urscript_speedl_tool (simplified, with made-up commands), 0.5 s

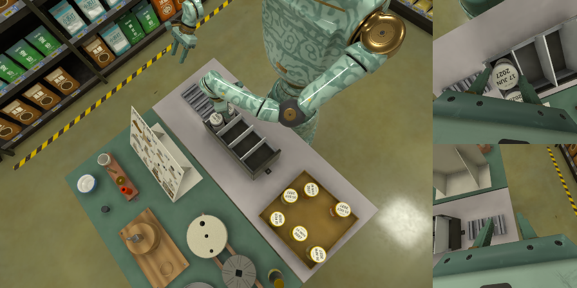R -302 957 741, -49 77 -42, -65 0 76, 50. L -91 1014 502, 16 99 1, 4 0 -100, 61. Base. Camera 1173, -13 94 32, 99 13 0

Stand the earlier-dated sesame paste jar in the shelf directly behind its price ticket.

right: speedl(in_tool([0.000, 0.000, 0.000, 0.00, 0.00, 0.00]), a=5)
right: rq_move(140)
left: speedl(in_tool([0.066, 0.099, -0.083, -0.12, 0.15, 0.60]), a=5)
left: rq_move(113)
set_base([0.000, 0.000, 0.000])
